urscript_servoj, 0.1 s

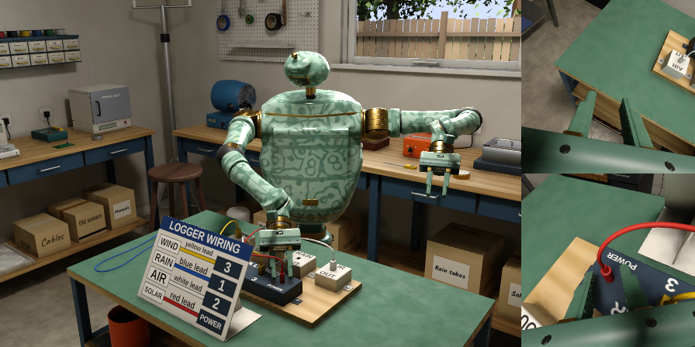R joints 91 8 -104 50 -140 46 50, 756 -66 960, 75 10 -65, 13 -99 -1, 32. L joints 129 82 -115 119 -117 60 10, 520 365 1106, 67 -19 -71, -27 -96 1, 32. Torso joints 332. Base. Camera 1916 20 1603, -95 -11 -30, -11 99 -3
servoj([1.5871, 0.1326, -1.8195, 0.8745, -2.4456, 0.7941, 0.8655]) # right
rq_move(181) # right
servoj([2.2446, 1.4398, -2.0140, 2.0708, -2.0468, 1.0559, 0.1661]) # left
rq_move(181) # left
set_torso([0.332])
set_base([0.000, 0.000, 0.0000])

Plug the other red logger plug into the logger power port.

servoj([1.5876, 0.1360, -1.8202, 0.8808, -2.4497, 0.7952, 0.8702]) # right
set_base([0.000, 0.000, -0.0001])
